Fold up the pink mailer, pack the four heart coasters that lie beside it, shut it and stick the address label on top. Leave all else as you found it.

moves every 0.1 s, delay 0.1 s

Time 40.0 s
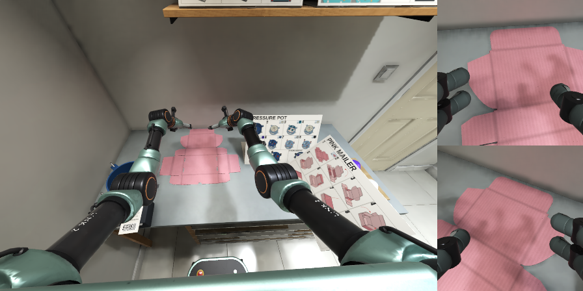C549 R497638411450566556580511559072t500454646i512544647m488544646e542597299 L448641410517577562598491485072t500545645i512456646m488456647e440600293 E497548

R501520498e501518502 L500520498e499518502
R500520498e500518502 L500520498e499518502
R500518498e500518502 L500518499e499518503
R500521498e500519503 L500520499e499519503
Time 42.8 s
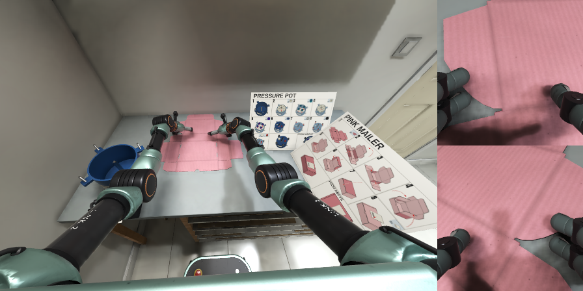C549 R496648411450565557580510559072t500454646i512544647m488544646e542596301 L448648413516575564598492485072t500545645i512456646m488456646e440597296 E497548

Lm500499501
Rm500502501 L501508497
hold
Lm500497501
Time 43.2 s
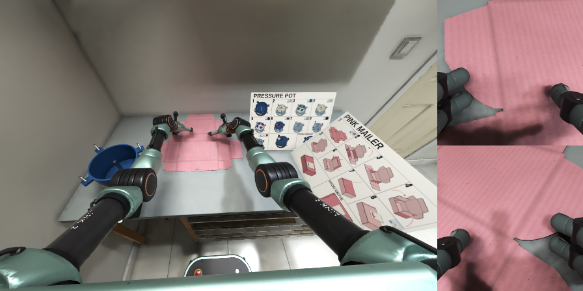C549 R496648411450565557580509559072t500454646i512544647m488543646e542596301 L448648413516575565599493485072t500545645i512456646m488457646e440596297 E497548

R499506497m500503501 L501508497
R494504494 L506505494m500497502
R488501491 L511502491
R486501490m500502501 L513502491
R487501491499499501500m500498501 L511502492m500503500
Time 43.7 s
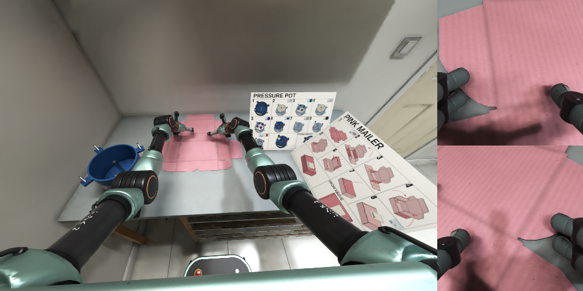C549 R494648409450565557580509559075t500454646i512544647m488548647e540598298 L450647411516575564599492485075t500545645i512456646m488451647e442600294 E497548

R494502489498498500500m500496501 L509503492499501498500m500505500
R499502486498497500500m500495500 L507503490m500506500
R504502483497495499500m500494500 L507503489499503499500m500506500
R507502480496493498500m500494500 L508503488498504499500m500506500
